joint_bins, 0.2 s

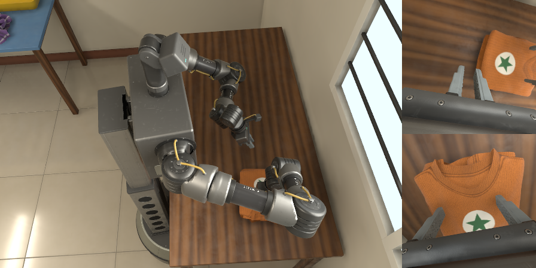R joints 85 33 -120 116 -61 -17 90, 408 -235 97, -1 1 -100, -98 19 1, 100. L joints 53 8 -104 125 66 -114 -144, 390 -8 182, 42 -16 -89, -22 -97 7, 20. Torso joints 835. Base. Camera 95 -693 1427, 6 53 -85, 98 -18 -4

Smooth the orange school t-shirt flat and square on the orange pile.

129 134 128 128 127 131 123 232 128 128 128 128 128 128 128 46 128 128 128 128
